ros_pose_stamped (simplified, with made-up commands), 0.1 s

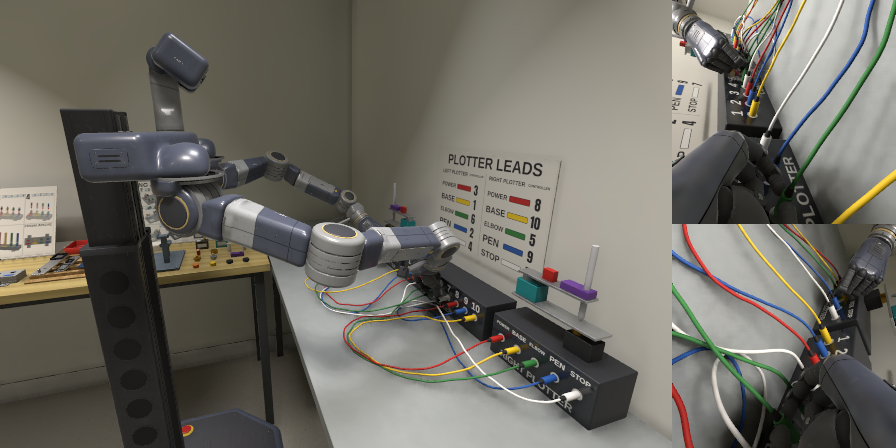R 657 -177 43, 40 -1 -92, -5 100 -4, 0, tips 19 36 106, 19 57 108, 7 46 63, -10 43 55, -22 42 50. L 668 167 46, 56 -4 -83, 3 100 -3, 1, tips 19 -35 107, 19 -58 107, 6 -45 63, -10 -43 55, -22 -42 50. Base. Camera 154 -912 486, 29 92 -27, 95 -30 -1
right_pose: {position: {x: 0.6575, y: -0.1773, z: 0.0429}, orientation: {x: -0.028, y: 0.979, z: -0.013, w: 0.203}}
right_gripper: {position: 0.0004}
right_thumb: {thumb_x: 0.0191, thumb_y: 0.0358, thumb_z: 0.1065}
right_index: {index_x: 0.0189, index_y: 0.0566, index_z: 0.1078}
right_middle: {middle_x: 0.0065, middle_y: 0.0457, middle_z: 0.0625}
right_ring: {ring_x: -0.0099, ring_y: 0.0429, ring_z: 0.0554}
right_little: {little_x: -0.0216, little_y: 0.0421, little_z: 0.0500}
left_pose: {position: {x: 0.6676, y: 0.1673, z: 0.0461}, orientation: {x: 0.010, y: 0.957, z: -0.016, w: 0.291}}
left_gripper: {position: 0.0013}
left_thumb: {thumb_x: 0.0187, thumb_y: -0.0352, thumb_z: 0.1066}
left_index: {index_x: 0.0185, index_y: -0.0575, index_z: 0.1068}
left_middle: {middle_x: 0.0065, middle_y: -0.0455, middle_z: 0.0630}
left_ring: {ring_x: -0.0101, ring_y: -0.0434, ring_z: 0.0552}
left_little: {little_x: -0.0218, little_y: -0.0418, little_z: 0.0504}
base: {forward: 0.0000, left: 0.0000, turn_left: 0.000}

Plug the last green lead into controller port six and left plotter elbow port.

right_pose: {position: {x: 0.6544, y: -0.1781, z: 0.0407}, orientation: {x: -0.026, y: 0.980, z: -0.015, w: 0.199}}
right_thumb: {thumb_x: 0.0190, thumb_y: 0.0518, thumb_z: 0.0970}
right_index: {index_x: 0.0218, index_y: 0.0426, index_z: 0.0983}
right_middle: {middle_x: 0.0065, middle_y: 0.0457, middle_z: 0.0626}
right_ring: {ring_x: -0.0101, ring_y: 0.0429, ring_z: 0.0553}
right_little: {little_x: -0.0222, little_y: 0.0422, little_z: 0.0509}
left_pose: {position: {x: 0.6722, y: 0.1688, z: 0.0444}, orientation: {x: 0.008, y: 0.956, z: -0.015, w: 0.291}}
left_gripper: {position: 0.0000}
left_thumb: {thumb_x: 0.0202, thumb_y: -0.0552, thumb_z: 0.0935}
left_index: {index_x: 0.0225, index_y: -0.0405, index_z: 0.0958}
left_middle: {middle_x: 0.0065, middle_y: -0.0454, middle_z: 0.0631}
left_ring: {ring_x: -0.0103, ring_y: -0.0429, ring_z: 0.0550}
left_little: {little_x: -0.0219, little_y: -0.0422, little_z: 0.0504}
base: {forward: 0.0002, left: 0.0000, turn_left: 0.000}
